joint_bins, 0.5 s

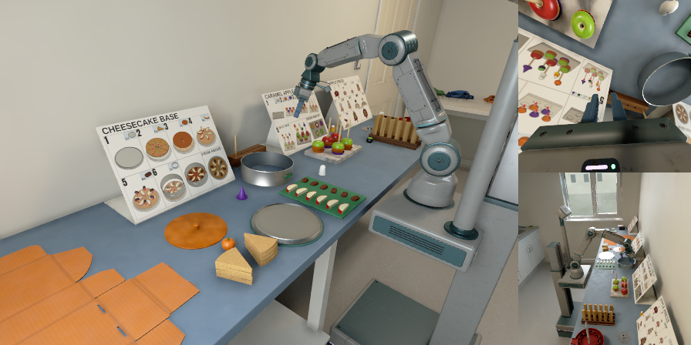R joints -12 27 -20 84 21 60 -48, 649 11 198, 22 15 -96, -55 83 0, 22. Torso joints 480. Base. Camera -162 1148 544, 61 -68 -42, -73 -68 3

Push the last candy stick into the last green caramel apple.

97 153 131 88 120 134 186 50 128 128 128 128
